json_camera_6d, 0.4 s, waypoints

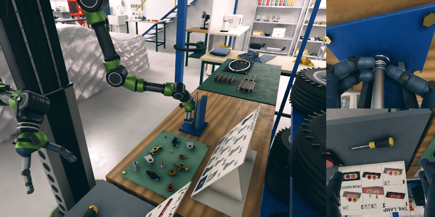R -358 206 649, 49 86 16, 50 -43 75, 126, tips 0 -75 146, 12 74 147, -12 74 147. L 190 89 1208, 24 94 25, 72 -34 61, 16, tips 0 17 130, 12 -16 131, -12 -15 130. Base. Camera 1581, 1 -87 -49
{"right": {"position": [-0.358, 0.206, 0.649], "rotation": [-0.711, 0.291, 0.640, 0.503, -0.425, 0.752], "gripper": 0.126, "thumb": [0.000, -0.075, 0.146], "index": [0.012, 0.074, 0.147], "middle": [-0.012, 0.074, 0.147]}, "left": {"position": [0.190, 0.089, 1.208], "rotation": [-0.655, -0.032, 0.755, 0.718, -0.340, 0.608], "gripper": 0.016, "thumb": [0.000, 0.017, 0.130], "index": [0.012, -0.016, 0.131], "middle": [-0.012, -0.015, 0.130]}, "base": [0.000, 0.000, 0.000]}

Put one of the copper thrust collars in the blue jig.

{"right": {"position": [-0.358, 0.206, 0.649], "rotation": [-0.711, 0.291, 0.641, 0.504, -0.426, 0.752], "gripper": 0.126, "thumb": [0.000, -0.075, 0.146], "index": [0.012, 0.074, 0.147], "middle": [-0.012, 0.074, 0.147]}, "left": {"position": [0.190, 0.090, 1.208], "rotation": [-0.655, -0.032, 0.755, 0.717, -0.341, 0.608], "gripper": 0.022, "thumb": [0.000, 0.019, 0.130], "index": [0.012, -0.019, 0.131], "middle": [-0.012, -0.019, 0.130]}, "base": [0.000, 0.000, 0.000]}
